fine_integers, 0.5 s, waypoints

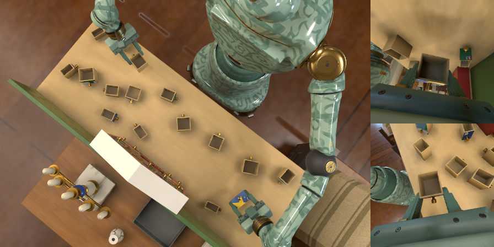R 392 -306 97, 12 55 -82, 98 -22 0, 47. L 573 334 94, -16 -69 -71, 97 -24 0, 59. Base. Camera 569 84 1335, -8 -6 -100, -62 79 0
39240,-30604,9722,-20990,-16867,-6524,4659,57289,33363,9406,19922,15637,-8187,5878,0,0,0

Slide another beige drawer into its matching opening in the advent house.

41532,-28162,12803,-22210,-15610,-6893,3678,56774,32852,11143,21939,15649,-6882,4885,-7,-1,0
